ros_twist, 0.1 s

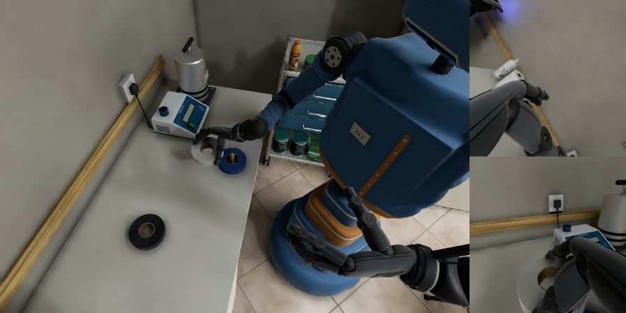R 491 -374 124, 64 0 -77, 13 -98 11, 96, tips 17 -14 121, 28 98 126, 6 114 123, -18 111 119. L 508 111 487, 1 -100 2, -99 -1 14, 96, tips 17 13 122, 29 -106 123, 6 -107 125, -18 -107 121. Camera 734 187 881, -33 -51 -79, -84 54 1

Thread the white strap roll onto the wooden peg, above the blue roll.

right_twist: {linear: {x: -0.152, y: 0.035, z: -0.008}, angular: {x: -0.01, y: -0.10, z: 0.00}}
right_gripper: {position: 0.088}
right_thumb: {thumb_x: 0.000, thumb_y: 0.000, thumb_z: 0.000}
right_index: {index_x: 0.000, index_y: 0.000, index_z: 0.000}
right_middle: {middle_x: 0.000, middle_y: 0.000, middle_z: 0.000}
right_ring: {ring_x: 0.000, ring_y: 0.000, ring_z: 0.000}
left_twist: {linear: {x: 0.000, y: 0.000, z: 0.000}, angular: {x: 0.00, y: 0.00, z: 0.00}}
left_gripper: {position: 0.096}
left_thumb: {thumb_x: 0.000, thumb_y: 0.000, thumb_z: 0.000}
left_index: {index_x: 0.000, index_y: 0.000, index_z: 0.000}
left_middle: {middle_x: 0.000, middle_y: 0.000, middle_z: 0.000}
left_ring: {ring_x: 0.000, ring_y: 0.000, ring_z: 0.000}
